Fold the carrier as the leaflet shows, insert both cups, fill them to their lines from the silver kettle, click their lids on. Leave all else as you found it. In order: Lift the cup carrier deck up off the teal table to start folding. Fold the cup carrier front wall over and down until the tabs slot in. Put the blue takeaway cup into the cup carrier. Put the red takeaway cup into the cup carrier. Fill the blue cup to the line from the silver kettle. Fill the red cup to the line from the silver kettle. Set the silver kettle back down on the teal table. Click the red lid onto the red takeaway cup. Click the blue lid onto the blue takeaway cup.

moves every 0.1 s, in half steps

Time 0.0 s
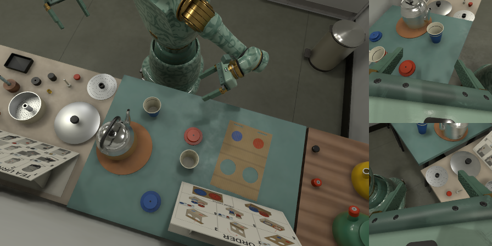C570 R403698427546567441437477426110e364707514 L527709362420556479497531595110e582735416

hold
R500494502e499490504 L500494502e507490507
R502480502e500468512 L500482502e521466519
R503464504e503446520 L503468504e531444525
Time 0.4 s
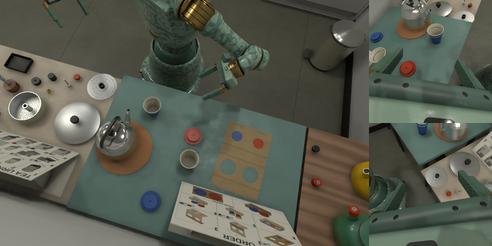C570 R403695427546567441437478426110e364704515 L527706362420556479497531595110e585732417

R503452504498500502500e506434521 L503454504498500500500e532432523
R503444504e507432515 L502446502e533428515
R500448502e508438511 L500448500e528434508
R500452500e508444511 L500452500500500502500e521442507
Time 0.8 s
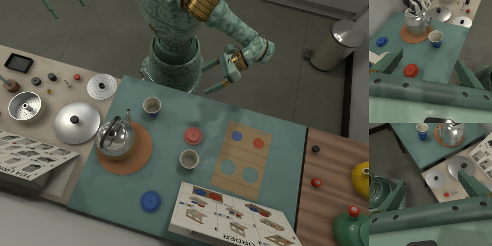C570 R404684428545567441437477426110e365690518 L527695363420556479497531595110e591717420

R500458500e510446511 L500456500e517446505
R500458500e510448511 L500458500e517446505
R500460500e510450509 L500458500e517446505
R500460500e510450509 L500460500e515448504
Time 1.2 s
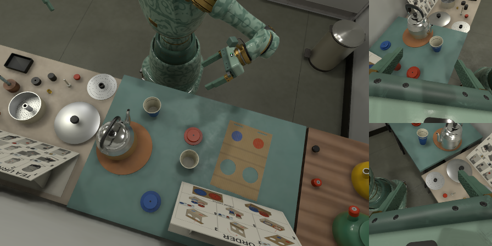C570 R404675428545567441437477426110e367678520 L527686363419555479496531595110e595705421

R500462500e510450509 L500460500e515448504
R498466498e510452511 L500464500500500500500e515448506
R498478498500500498500e508460511 L498476500e514452510
Re505478507 L498492500502500498500e510472509
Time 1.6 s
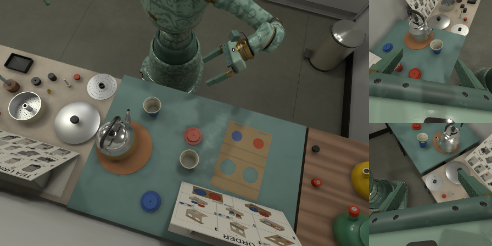C570 R403669427546566441437477426110e369668522 L527680363419555479497531595110e598694423

Le504490501
L500500498500500500500
hold
hold
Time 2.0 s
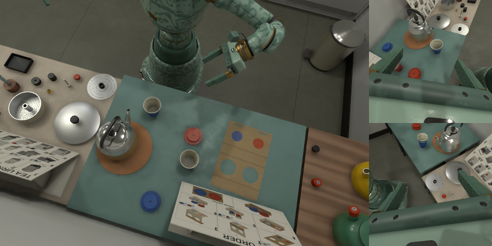C570 R403669427546566441437477426110e369668523 L527680362420556479497530595110e599693423

R498498502497500496494 L501496504504498501494
R496502501494498491500 L497496507510498500500
R494508501491498481495 L493494509520496501494
R492512501486500474500 L492494511529492503500
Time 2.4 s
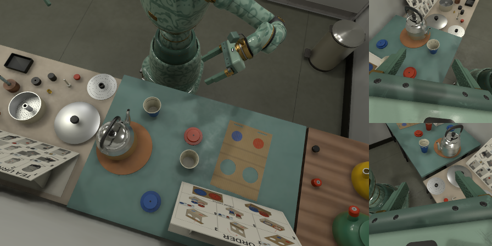C570 R402670427552558438436480426099e370671525 L526680364420557484494520598098e599692421

R492512499485502468500 L490496514535490504494
R491512495484504466500 L488496514537492504500
R491512493486506466500 L486498514535492504494
R490512491486506466500 L482500513535490504500
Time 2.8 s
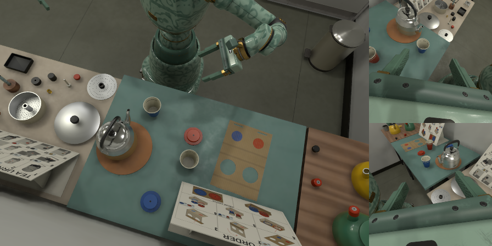C570 R401673427561539431430487430099e373682530 L524679366419558492488496599086e599690418

R492510489486508466500 L480500515537490506494
R492510487488508465500 L480502513537490506500
R491508485488508465500 L480504513535492504494
R491508485490510465500 L478504514535492504500
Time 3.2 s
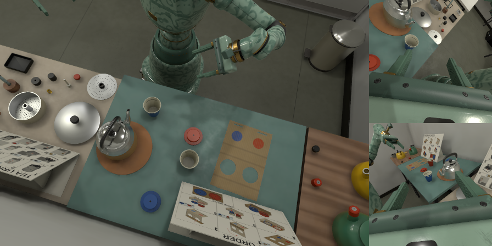C570 R398675424564514424424501435099e378692531 L519680369417556504481466592074e599690415

R491508483492512465500 L476506514535492504494
R491508483492512465500 L476506514535492504500
R491508483492512465500 L476506512537492502494
R493508483492512465500 L473506510537492502500
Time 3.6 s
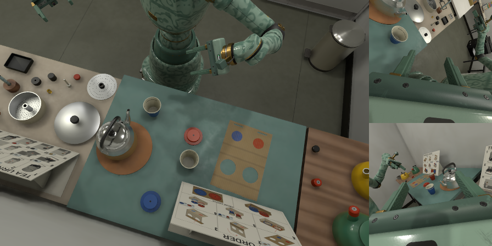C570 R396677420558493419421518442099e384702531 L513681372416552514477441578062e597691412

R493508483492514465500 L474508512537492502494
R493508483494514464500 L474508512535492504500
R495508483494514466500 L472508513537492502494
R495508481494516466500 L469508511537492502500
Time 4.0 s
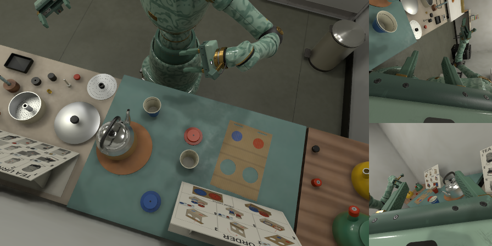C570 R395679416545475414422536449099e393712529 L507683375414546523474422557050e596692410

R495510481496516466500 L469508509536492500494
R495512481496516466500 L471510509536494500500
R497514480495520468500 L469508509536494500500
R496516478495524472500 L469508509536494500500
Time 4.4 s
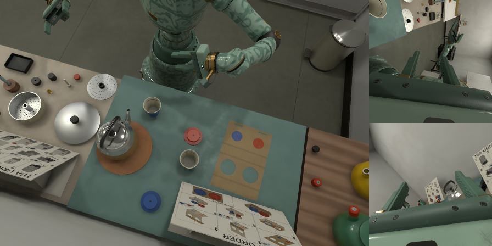C570 R394682411525464410427553458099e403720527 L500685377413539530471410532044e594694407

R498518476498528476500 L469508509536494500500
R500520474499530480500 L467508509536494500500
R504522473500534486500 L467508509536494498500
R506524475503536493500 L467508507536496498500
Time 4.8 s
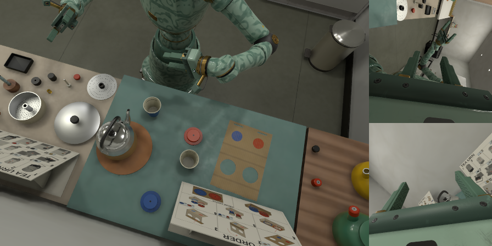C570 R394686406499461408426562475099e414726523 L493687379412530537469405505044e591695404

R508524474508536497500 L464506506536496498500
R510524476512534498500 L464506506538496496500
R513524478516532501500 L464506506538496496500
R513528480521530503500 L464506506536496496500
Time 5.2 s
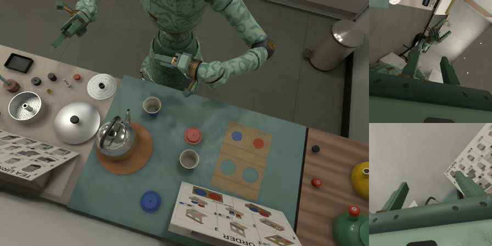C570 R396692400476470407423564499099e412725522 L485689380412522542467408478044e588696400

R515530481527526504500 L464506506536496496500e477516485
R519532481533520503500 L464506504536498496500
R522532484536514498500 L462504504538498496500
R522530486536510496500 L462504504538498496500
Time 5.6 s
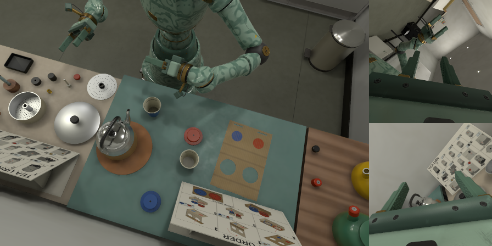C570 R400699397464493407425561525099e405721517 L477690381412512546464419453044e583699396

R522528488537506494500 L462504504536498494500
R519526491537504494500 L464502502536498494500
R517522495537500494500 L462502500537498494500
R514520500537498492500 L462502500537498494500
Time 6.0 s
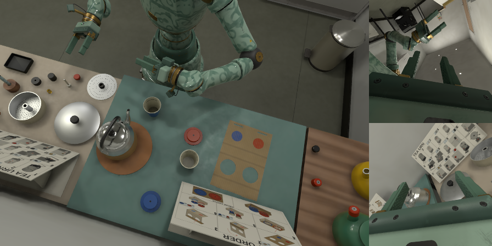C570 R404704395462519409427555542099e403719510 L468691382412504548461437433044e577702393

R509516503537494492500 L462500500537498494500
R503514504537490494500 L462500500536500494500
R497514505536488496500 L459500499536500494500
R493514507536488498500 L459498499537500494500e463524496
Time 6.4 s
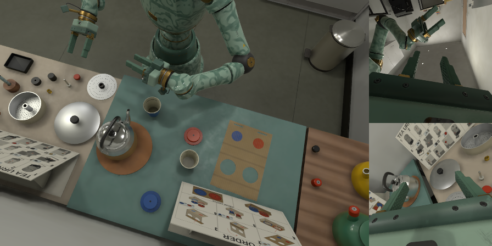C570 R405707395468541415426546550099e398714504 L460691382412496548458457420044e570706390

R493512509536488500500 L461498498537500492500e463522498
R494512511537486502500 L461498498537500492500
R494514511535488502500 L461498496536500494500
R496518511537490502500 L461498496536500494500
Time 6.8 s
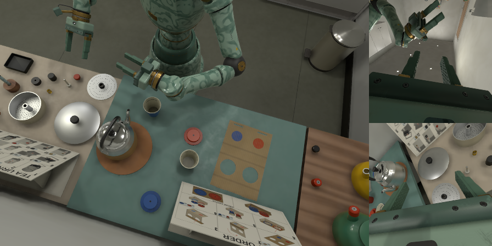C570 R403711398475565428421529553099e393707499 L451691382413487547455486412044e562710390

R500518510536492500500 L461496496537502492500
R502518510536492500500 L463496494537502492500
R504520512538494500500 L463496494537500492500
R506520513538494500500 L463498494537500492500
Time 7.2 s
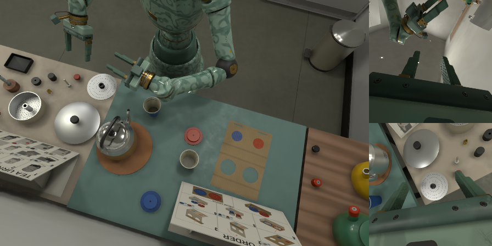C570 R403715400479582447418514555099e391702491 L442690381412480543454514412044e555713389

R508520513538496498500 L463498494536502494500
R508520513538496496500 L464498492536502494500
R510518513535498492500 L466498491537502492500
R512516512531500491500 L468496491537500492500
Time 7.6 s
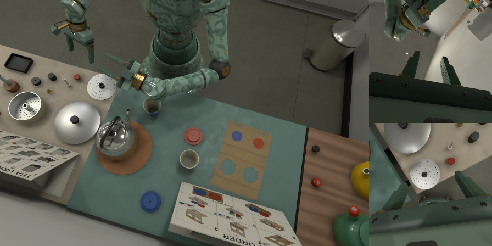C570 R405719403483594471417502555099e392696483 L434690379412474539453540421044e548715389

R508512509523500492500 L472496490536500494500
R505508507515500493500 L474496492534502494500
R503504504508500497500 L481498493523500494500
R502500502 L489498496515500495500
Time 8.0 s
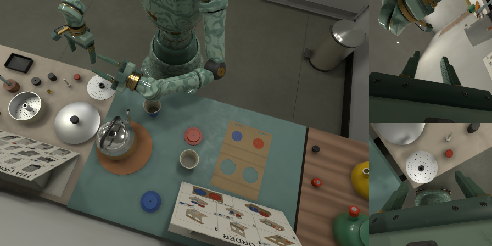C570 R406721404487597480417500555099e392692480 L429689377411470533455558431044e543716389

L496498499508500499500
hold
hold
hold
B500501500
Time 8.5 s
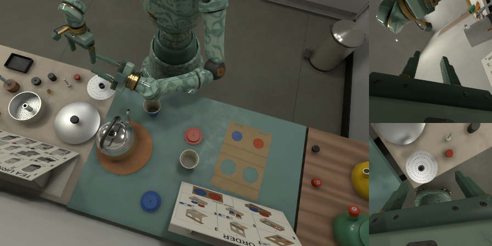C570 R406721404487597480417500555099e392692480 L428689377411470533455559433044e543716389

B499504501
B498508502
B498512502
B497517503
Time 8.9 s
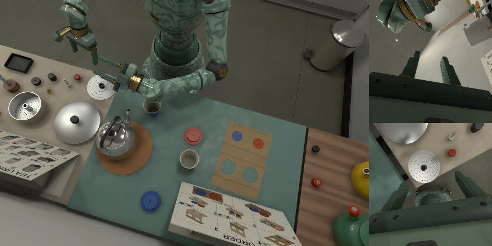C570 R409721402487597480416500555099e395692477 L432689375410470532456559433044e546716387

B496521504
B495525505
B495529506
B494533507
